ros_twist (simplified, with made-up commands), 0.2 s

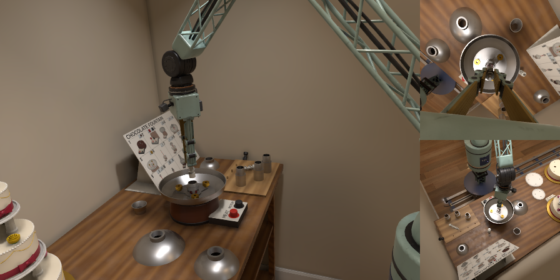R 770 -244 227, -1 -1 -100, 64 -77 0, 22. Camera 286 708 665, 37 -87 -33, -93 -36 -7

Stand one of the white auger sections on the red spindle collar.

twist: {linear: {x: 0.000, y: 0.000, z: -0.038}, angular: {x: 0.00, y: 0.00, z: 0.00}}
gripper: {position: 0.011}
